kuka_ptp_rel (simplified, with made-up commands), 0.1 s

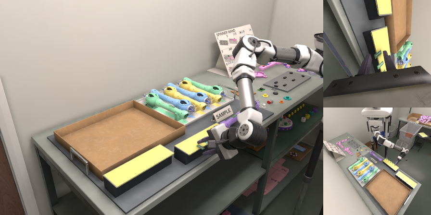R joints -23 104 -120 88 -107 101 49, 663 397 73, 66 -41 -63, 54 -32 78, 34. Torso joints 669. Base. Camera 579 1234 663, 25 -85 -46, -96 -28 0

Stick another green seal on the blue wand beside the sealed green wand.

PTP_REL {A1 -0.15, A2 -0.10, A3 -0.03, A4 -0.27, A5 -0.03, A6 -0.02, A7 -0.10}
GRIP(0.3)
